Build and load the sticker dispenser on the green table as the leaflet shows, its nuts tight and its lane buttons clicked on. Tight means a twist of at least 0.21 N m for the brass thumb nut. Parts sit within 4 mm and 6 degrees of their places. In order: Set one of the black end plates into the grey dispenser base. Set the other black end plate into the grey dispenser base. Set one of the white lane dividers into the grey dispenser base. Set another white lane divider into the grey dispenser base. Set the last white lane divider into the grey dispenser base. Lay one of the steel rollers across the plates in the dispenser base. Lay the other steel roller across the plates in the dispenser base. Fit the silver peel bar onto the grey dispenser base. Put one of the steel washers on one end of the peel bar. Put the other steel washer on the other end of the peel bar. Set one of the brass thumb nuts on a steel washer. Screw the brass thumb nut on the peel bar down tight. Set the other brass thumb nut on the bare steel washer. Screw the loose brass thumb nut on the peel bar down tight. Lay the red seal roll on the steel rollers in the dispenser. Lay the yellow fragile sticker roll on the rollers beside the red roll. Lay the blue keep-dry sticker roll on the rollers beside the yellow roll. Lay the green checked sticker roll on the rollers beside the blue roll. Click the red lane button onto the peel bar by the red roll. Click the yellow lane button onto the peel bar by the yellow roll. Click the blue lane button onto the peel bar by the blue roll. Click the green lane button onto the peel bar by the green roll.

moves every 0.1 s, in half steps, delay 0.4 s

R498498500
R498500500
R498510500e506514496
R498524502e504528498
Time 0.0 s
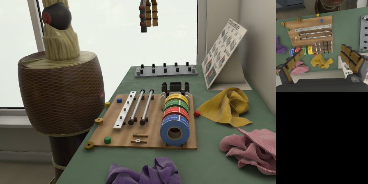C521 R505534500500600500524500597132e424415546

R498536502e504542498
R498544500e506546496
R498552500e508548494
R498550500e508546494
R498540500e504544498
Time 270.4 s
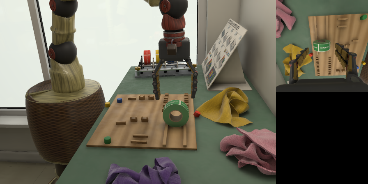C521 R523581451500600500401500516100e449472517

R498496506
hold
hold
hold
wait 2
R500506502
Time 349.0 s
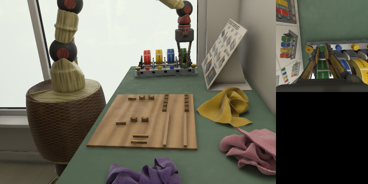C521 R553595593500600500400500505020e464473572

R498516498
R498522498
R498522498
R498522498
hold
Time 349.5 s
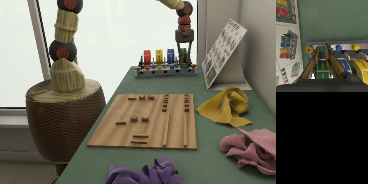C521 R553596593500600500400500505020e464473573

hold
R496510498
R496500498
R496496498
R498492498
hold
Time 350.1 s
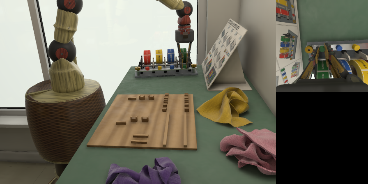C521 R553596593500600500400500505020e465474573

hold
hold
R498492498500500500514
hold
hold
hold
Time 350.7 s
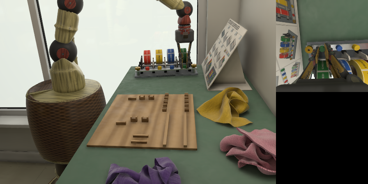C521 R553596593500600500400500505020e464473572

R496496498
hold
R498490500
R498478500
R498454498
R496428498
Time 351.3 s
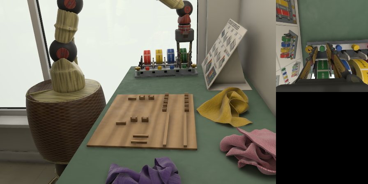C521 R553595593500600500400500505034e463473572

R492404498
R482394497
R470396492
R457400490
R445410487
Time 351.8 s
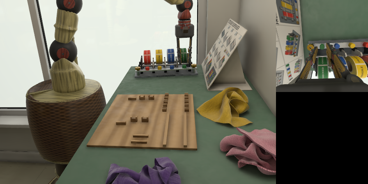C521 R553584593500600500400500505034e458469571

R437420487
R443440489
R458460492
R478480495
R490492495
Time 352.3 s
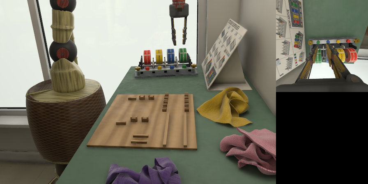C521 R545562591500600500400500505034e446461568

hold
hold
hold
hold
hold
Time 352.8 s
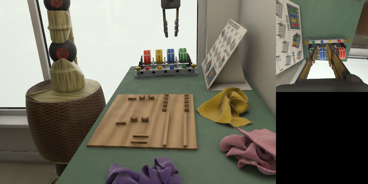C521 R536553589500600500400500505034e436457566

hold
hold
hold
hold
hold
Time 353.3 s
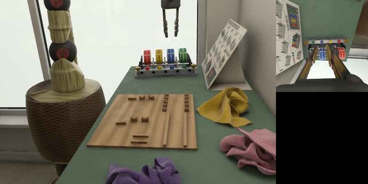C521 R536553589500600500400500505034e436457566

hold
hold
hold
hold
hold
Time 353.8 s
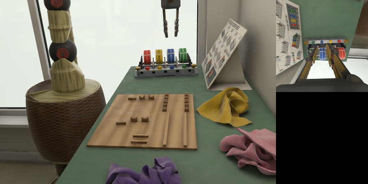C521 R536553589500600500400500505034e436457566

done
